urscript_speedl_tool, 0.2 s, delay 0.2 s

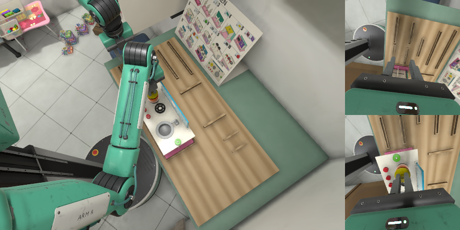R -115 620 332, 0 100 0, 86 0 52, 10. L -226 601 494, 0 100 0, 86 0 51, 40. Base. Camera 1620, -5 93 35, 100 6 0

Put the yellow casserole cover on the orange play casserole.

speedl(in_tool([-0.006, 0.001, 0.024, 0.00, 0.00, 0.00]), a=5) # right
rq_move(255) # right
speedl(in_tool([0.000, 0.000, 0.000, 0.00, 0.00, 0.00]), a=5) # left
rq_move(163) # left
set_base([0.000, 0.000, 0.00])
